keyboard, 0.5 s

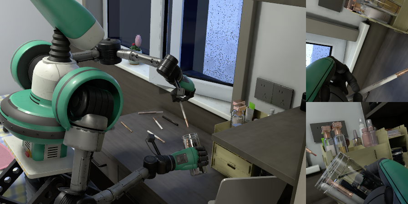R 192 686 1227, 52 39 76, 81 -51 -30, 28, tips 16 20 123, 21 68 124, 5 59 124, -12 64 120, -27 77 108. L 122 518 1336, -20 86 47, -92 0 -40, 0, tips 18 -36 107, 19 -53 108, 6 -44 66, -10 -41 59, -21 -41 53. Base. Camera 781, 1 37 93, 100 -3 0

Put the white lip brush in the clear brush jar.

R> x15 L> d5 r5 s8 i1 e1 j1
